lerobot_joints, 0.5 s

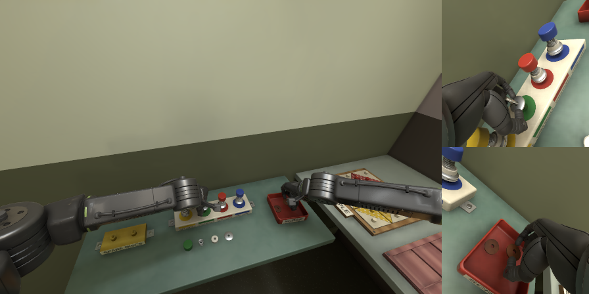R joints 97 82 -120 119 44 -46 64, 467 -365 795, 0 0 -100, 100 -10 0, 14, tips 13 20 90, 14 56 92, 5 37 57, -8 35 51, -18 34 46. L joints 81 15 -98 96 45 -64 70, 520 -69 805, 0 0 -100, -92 40 0, 13, tips 14 -21 90, 15 -56 92, 5 -38 54, -9 -36 48, -18 -34 44. Torso joints 629. Base. Camera 138 -26 1317, 80 -22 -56, -27 -96 0
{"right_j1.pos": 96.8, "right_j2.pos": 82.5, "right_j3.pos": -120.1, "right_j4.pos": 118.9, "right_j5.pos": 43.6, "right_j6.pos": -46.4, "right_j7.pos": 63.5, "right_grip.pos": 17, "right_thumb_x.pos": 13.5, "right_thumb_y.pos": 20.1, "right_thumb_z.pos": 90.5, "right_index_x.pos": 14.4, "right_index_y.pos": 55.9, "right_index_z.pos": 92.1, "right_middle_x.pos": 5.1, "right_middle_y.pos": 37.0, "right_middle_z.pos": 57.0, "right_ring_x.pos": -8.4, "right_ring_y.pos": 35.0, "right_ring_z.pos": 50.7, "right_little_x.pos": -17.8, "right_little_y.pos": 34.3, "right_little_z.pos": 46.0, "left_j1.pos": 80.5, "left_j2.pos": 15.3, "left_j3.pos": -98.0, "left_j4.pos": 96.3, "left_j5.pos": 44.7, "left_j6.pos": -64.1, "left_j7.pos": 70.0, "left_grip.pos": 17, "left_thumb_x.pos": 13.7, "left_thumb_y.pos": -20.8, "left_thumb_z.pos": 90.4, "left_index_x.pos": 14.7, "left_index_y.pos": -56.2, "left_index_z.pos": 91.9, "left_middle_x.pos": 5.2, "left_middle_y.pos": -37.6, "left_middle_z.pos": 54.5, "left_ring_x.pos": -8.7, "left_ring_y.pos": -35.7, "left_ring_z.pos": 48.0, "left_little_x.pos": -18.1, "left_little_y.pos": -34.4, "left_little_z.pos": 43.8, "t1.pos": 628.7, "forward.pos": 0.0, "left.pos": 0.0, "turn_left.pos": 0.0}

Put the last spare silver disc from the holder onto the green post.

{"right_j1.pos": 96.8, "right_j2.pos": 82.5, "right_j3.pos": -120.1, "right_j4.pos": 118.9, "right_j5.pos": 43.6, "right_j6.pos": -46.4, "right_j7.pos": 63.5, "right_grip.pos": 13, "right_thumb_x.pos": 13.2, "right_thumb_y.pos": 21.7, "right_thumb_z.pos": 89.6, "right_index_x.pos": 14.9, "right_index_y.pos": 52.6, "right_index_z.pos": 90.9, "right_middle_x.pos": 5.1, "right_middle_y.pos": 37.0, "right_middle_z.pos": 57.1, "right_ring_x.pos": -8.7, "right_ring_y.pos": 34.7, "right_ring_z.pos": 49.9, "right_little_x.pos": -17.4, "right_little_y.pos": 34.3, "right_little_z.pos": 46.1, "left_j1.pos": 79.3, "left_j2.pos": 15.2, "left_j3.pos": -98.5, "left_j4.pos": 95.6, "left_j5.pos": 43.3, "left_j6.pos": -63.3, "left_j7.pos": 70.2, "left_grip.pos": 0, "left_thumb_x.pos": 12.6, "left_thumb_y.pos": -22.9, "left_thumb_z.pos": 88.8, "left_index_x.pos": 15.5, "left_index_y.pos": -51.3, "left_index_z.pos": 90.4, "left_middle_x.pos": 5.2, "left_middle_y.pos": -37.7, "left_middle_z.pos": 54.5, "left_ring_x.pos": -8.9, "left_ring_y.pos": -35.9, "left_ring_z.pos": 47.7, "left_little_x.pos": -17.8, "left_little_y.pos": -34.3, "left_little_z.pos": 43.8, "t1.pos": 628.7, "forward.pos": 0.0, "left.pos": 0.0, "turn_left.pos": 0.0}
